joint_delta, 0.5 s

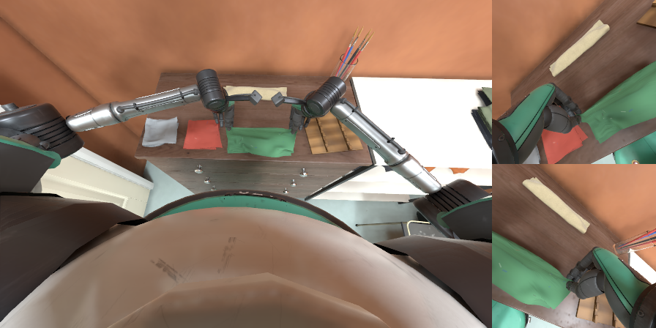R joints 28 38 -47 114 26 -84 49, 425 -124 228, -20 -1 -98, 98 4 -20, 0, tips 14 34 125, 21 48 125, 4 49 126, -13 47 122, -28 49 110. L joints 50 44 -73 114 35 -80 69, 414 102 229, -22 0 -97, -97 -3 22, 0, tips 15 -37 124, 21 -50 125, 4 -49 125, -13 -47 122, -28 -49 109. Torso joints 354. Base. Head 6 66. Camera 72 6 718, 38 4 -93, 10 -100 0

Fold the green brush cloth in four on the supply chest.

R534464485401523528467501t502514496i500497499m500495497r500500500l500500500 L503463502405522537455500t501489497i499508498m500501500r500500500l500500500 B500500500
